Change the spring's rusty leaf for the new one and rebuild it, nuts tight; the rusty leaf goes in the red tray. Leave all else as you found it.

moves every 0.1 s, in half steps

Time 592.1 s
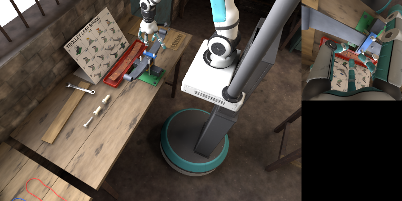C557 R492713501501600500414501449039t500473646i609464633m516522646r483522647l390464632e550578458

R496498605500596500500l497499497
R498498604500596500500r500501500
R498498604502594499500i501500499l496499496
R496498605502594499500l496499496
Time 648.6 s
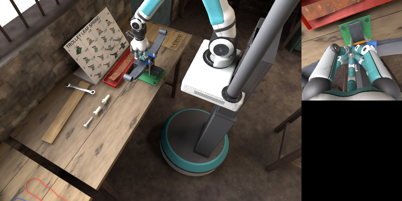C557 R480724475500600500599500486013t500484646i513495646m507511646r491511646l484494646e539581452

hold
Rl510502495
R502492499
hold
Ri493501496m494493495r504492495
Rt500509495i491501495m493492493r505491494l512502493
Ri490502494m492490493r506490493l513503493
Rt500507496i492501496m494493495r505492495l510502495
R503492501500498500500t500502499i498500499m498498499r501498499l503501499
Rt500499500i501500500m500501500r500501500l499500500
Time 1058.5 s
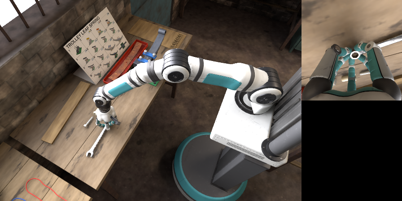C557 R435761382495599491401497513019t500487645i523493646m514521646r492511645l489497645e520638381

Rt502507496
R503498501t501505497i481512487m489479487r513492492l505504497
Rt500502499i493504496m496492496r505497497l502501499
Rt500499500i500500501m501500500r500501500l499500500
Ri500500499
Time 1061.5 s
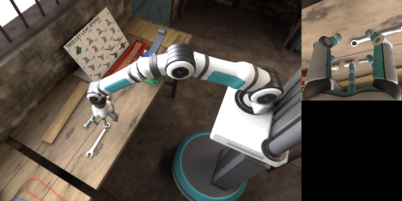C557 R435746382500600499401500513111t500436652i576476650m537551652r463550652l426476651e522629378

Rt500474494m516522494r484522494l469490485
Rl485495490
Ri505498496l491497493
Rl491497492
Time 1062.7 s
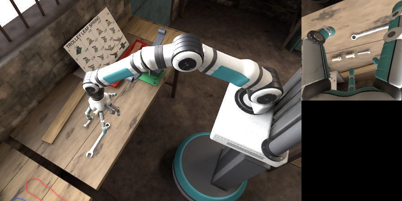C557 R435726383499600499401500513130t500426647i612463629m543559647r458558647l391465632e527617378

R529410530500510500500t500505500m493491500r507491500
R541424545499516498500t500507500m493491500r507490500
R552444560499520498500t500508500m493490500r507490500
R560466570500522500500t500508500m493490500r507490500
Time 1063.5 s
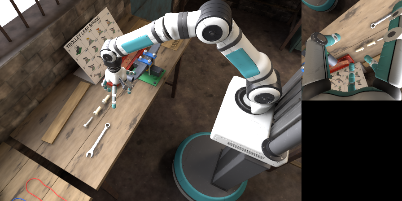C557 R457707407500600500409500541082t500444647i612463629m527537647r474536647l391465632e545596388

R534498539500512500500t500510500m493490500r506492500
R520498521502506499500t500511500m497495500r503496500
R510498509t500511500m497496500r502497500
R505498502500502500500t500511500
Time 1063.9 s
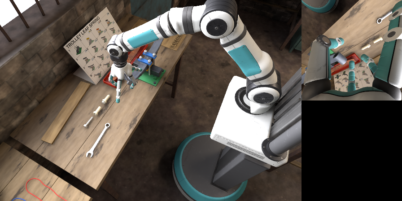C557 R461707413500600500411500546061t500457647i612463629m521529647r479529647l391465632e548594389

Rt500503499m498497499r502497499
Rt500512496i497501503m493490496r507490496l499500499
Rt500503500i501500500m500500499r501500500l496499497 B502501500
Rt500504499i500501500m499498499r501498499l497499497 B510503500
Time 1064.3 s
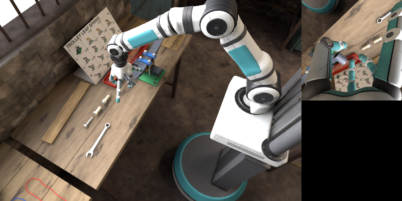C557 R461707413500600500412500547043t500467645i612464630m517523645r483523645l391465633e547594390

Rt500498502i501500499m504505502r497505502 B520505500
Ri502499498l498499498 B529507500
B536510500
Ri503499497 B540511500
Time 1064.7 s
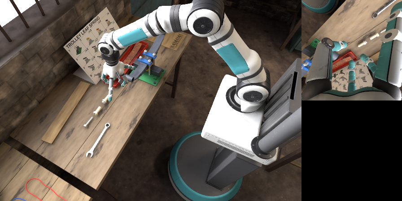C557 R450707415500600500412500547052t500465647i612463630m520527646r481527646l387463629e535594392

Ri501500499 B542511499
B541511499
B537510500
B531508500
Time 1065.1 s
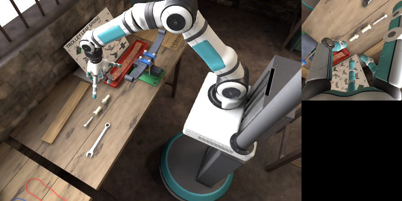C557 R431707419500600500412500547052t500465647i613463629m520528647r480527646l387463629e517594396

B523506500
B513504500
hold
hold
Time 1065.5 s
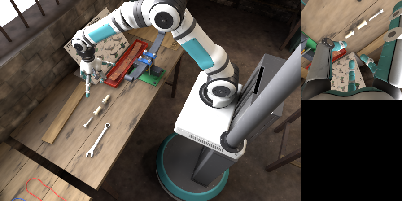C557 R425707420500600500412500547052t500465647i613463629m520528647r480527646l387463629e511593397

hold
hold
hold
hold
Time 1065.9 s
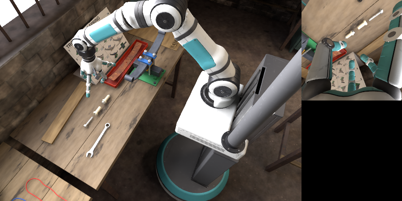C557 R425707420500600500412500547052t500465647i613463629m520528647r480527646l387463629e511594397

hold
hold
R503512501
R503530501
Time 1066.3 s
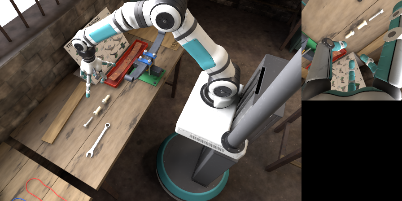C557 R425708420500600500412500547052t500465647i613463629m520528647r480527646l387463629e510594397

R502552499
R502568499
R504582499
R504588501
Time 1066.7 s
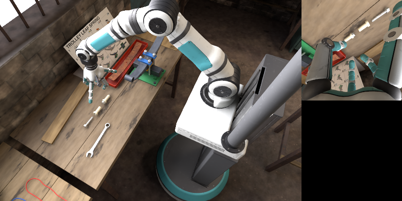C557 R425723420500600500412500547052t500465647i613463629m520528647r480527646l387463629e505600398

R503592501
R502590499
R502584499
R502572499
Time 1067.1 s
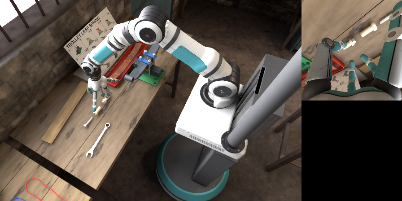C557 R425743420500600500412500547052t500465647i613463629m520528647r480527646l387463629e497611400

R502552499
R504532499
R503514501
hold
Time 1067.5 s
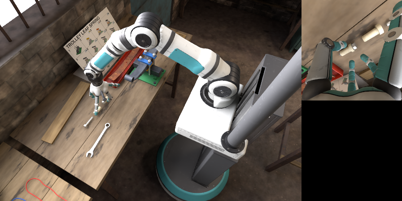C557 R425752420500600500412500547052t500465647i613463629m520528647r480527646l387463629e494616401

hold
hold
R503508501
R503518501
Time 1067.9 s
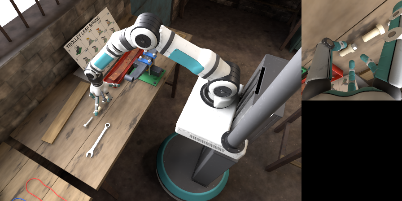C557 R425754420500600500412500547052t500465647i613463629m520528647r480527646l387463629e494617401

R503524501
R502524499
R504520499
R503516501
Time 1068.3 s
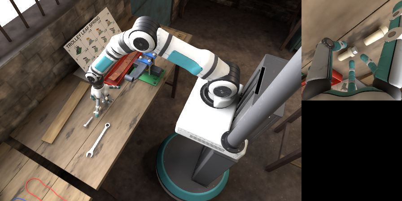C557 R424759420500600500412500547052t500465647i613463629m520528647r480527646l387463629e492620402

R503514501
R503510501
R503504501
hold
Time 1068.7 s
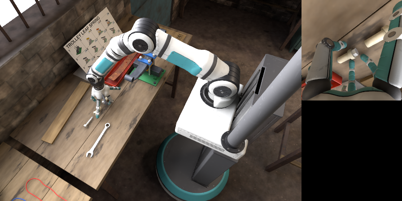C557 R425761420500600500412500547052t500465647i613463629m520528647r480527646l387463629e491622402

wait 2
Rt500504500m498497500r502497500
Rt500505500m497496500r503496500
Rt500505500
Rt500505500m497496500r503496500
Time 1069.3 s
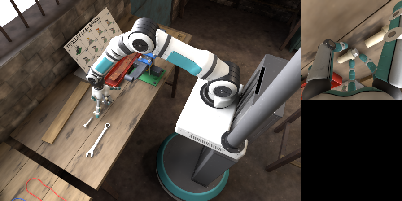C557 R425761420500600500412500547044t500470647i613463629m518525647r483524647l387463629e491622402

Rt500505500m497496500r503496500
Rt500505500m497496500r503496500
Rt500505500m497496500r503496500
Rt500505500m497496500r503496500
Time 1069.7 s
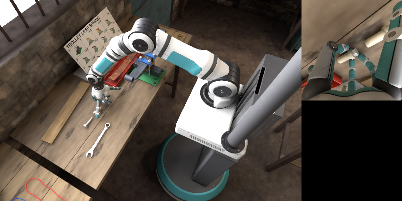C557 R425761420500600500412500547033t500476647i613463629m515520647r486520647l387463629e491622402

Rt500505500m497496500r503496500
Rt500505500m497496500r503496500
Rt500505500m497496500r503496500
Rt500501499m499499499r500499499
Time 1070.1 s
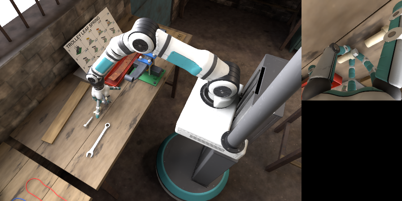C557 R425761420500600500412500547025t500480648i613463629m513517648r488517647l387463629e491622402

Rt500506496i498500502m496495497r503495497l501500501
Rt500512493i495502505m493491494r506491494l504501504
Rt500516491i494502505m491488492r508489493l506502505
Ri493502506m492488493l507502506
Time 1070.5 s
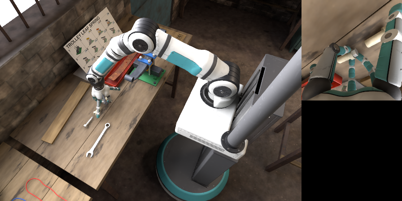C557 R425761420500600500412500547022t500482646i608465634m511517646r489516646l392465633e491622402

Ri494502505m493488493l506502505
Ri494502505l506502505
Ri494502505l506502505
hold
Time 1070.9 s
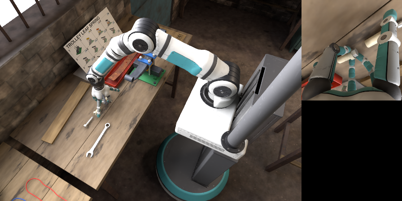C557 R425761420500600500412500547022t500482646i601467639m511517646r489516646l398467639e491622402

hold
hold
R502490499
R502480499
R503468501
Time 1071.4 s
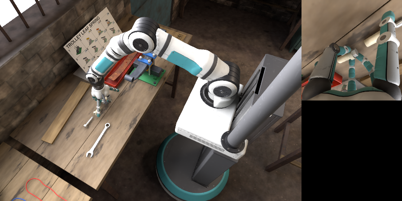C557 R424759420500600500412500547022t500482646i600468640m511517646r489516646l400467640e492621402

R503460501
R503460501
R503466501
R503480501t500514493m494487493r507489494
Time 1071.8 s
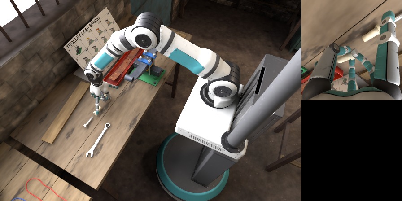C557 R424752420500600500412500547022t500482646i600468640m511517646r489516646l400467640e494616401

hold
hold
hold
R503478501
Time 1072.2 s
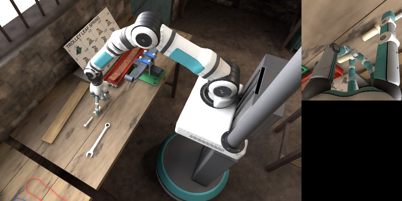C557 R424751420500600500412500547022t500481646i600468640m512516646r490515646l400467640e494616401

R503454501
R503426501
R504406499
R503392501
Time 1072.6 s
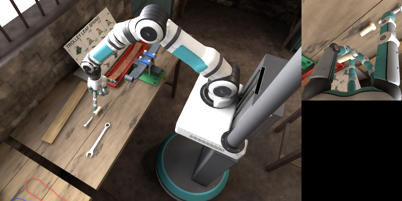C557 R424736420499600500412499547022t500481646i600468640m512516646r490515646l400467640e500607400

R505388502
R514388510501496497500
R526392521501490497500
R545410538500482500500
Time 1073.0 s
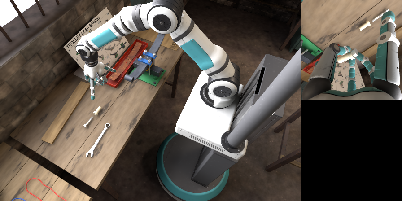C557 R427712422500600501410500544022t500481646i600468640m512516646r490515646l400467640e510595398

R563430555500474500500
R578458567501470497500
R583480571503466497500t500515492m493489494r505489494
R586492572504464499500
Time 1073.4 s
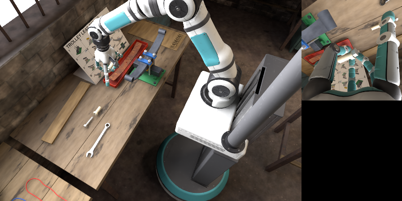C557 R443703435500600501403500522022t500481646i600468640m512516646r490515646l400467640e523586401

R587496574502464499500
R589498575502464499500
R589498575502464499500
R587498574504464499500
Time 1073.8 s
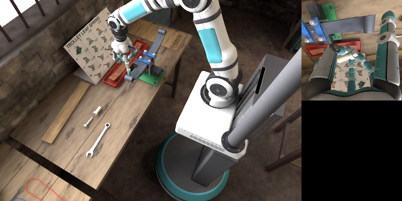C557 R462702451499600502400499495022t500481646i600468640m511516646r489515646l400467640e533581404

R586498572504466499500
R588498572504466499500
R588498573502464499500
R587498574502464499500m495488493
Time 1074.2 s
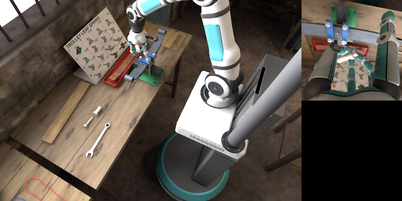C557 R481702468498600504405500468022t500481646i600468640m511516646r489515646l400467640e541579408

R587498574504464501500
R587498574504464501500
R588498572502464499500
R586498572502464499500
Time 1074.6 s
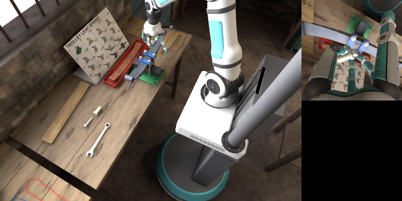C557 R500702484496600505418500443022t500481647i600468640m512515646r489515646l400467640e548579413

R587498574503464501500
R588498572503464501500
R588498572503464501500
R588500572504464501500
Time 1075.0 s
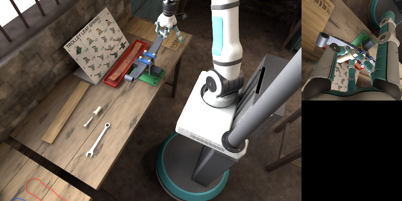C557 R519702500494600504436499423022t500481647i600468640m512515646r489515646l400467640e553581420

R585504570504466501500
R576518563503470501500
R562534553502474499500
R534546531502484499500
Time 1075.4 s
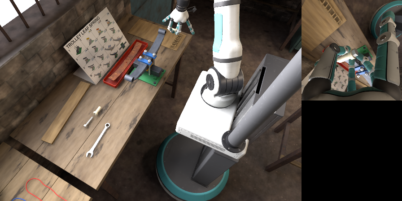C557 R535707514492600504456500410022t500481647i600468640m512515646r489515646l400467640e558586430

R506550511
R494544500
R493532498
R497516497
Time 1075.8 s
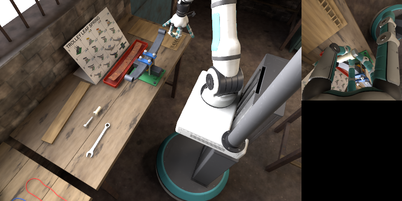C557 R535717516492600504458500409022t500481647i600468640m512515646r489515646l400467640e557590436

hold
hold
hold
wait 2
R501498496t500515491m495489494
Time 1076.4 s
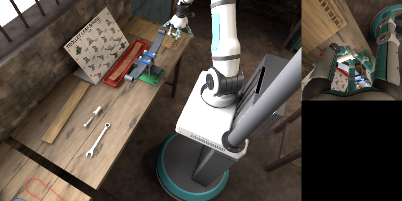C557 R535718516492600504458500409022t500481647i600468640m512515646r489515646l400467640e557591436

hold
hold
hold
R497498499
